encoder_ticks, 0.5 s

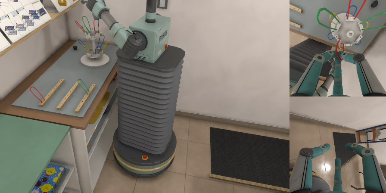R joints 19 27 -131 64 -134 72 72, -90 -395 468, -63 -53 -57, -78 42 47, 45, tips 0 -31 147, 27 15 146, -27 16 147. L joints 118 -16 -97 47 -103 121 -5, 500 -142 1152, 0 0 -100, 90 -43 0, 0, tips 0 9 146, 7 -2 146, -5 -2 147. Torso joints 357. Base. Camera -494 1366 1781, 29 -75 -60, -92 -39 5
2269,2350,552,2773,520,2870,2866,45,0,-31,147,27,15,146,-27,16,147,3385,1872,948,2578,876,3427,1994,0,0,9,146,7,-2,146,-5,-2,147,357,0,0,2048

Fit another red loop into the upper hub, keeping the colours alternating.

2269,2350,552,2773,520,2870,2866,45,0,-31,147,26,16,146,-27,16,146,3383,1881,950,2593,875,3423,2001,0,0,5,143,-1,1,142,2,2,143,357,0,0,2048
